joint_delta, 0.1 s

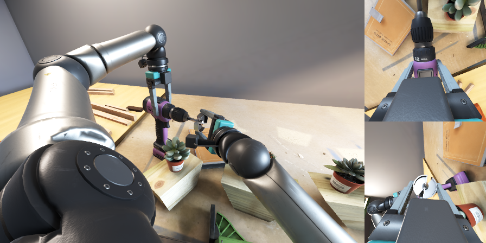R joints 56 -18 -75 85 -155 38 -47, 325 406 219, 27 93 -25, -33 -16 -93, 60. L joints 43 99 -32 79 98 -103 -83, 264 557 218, 2 -6 -100, -93 -38 1, 59. Torso joints 385. Camera 57 77 477, 44 73 -52, 86 -52 0

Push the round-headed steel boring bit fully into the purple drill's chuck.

R500489498490500494499490 L502505493502505511498490
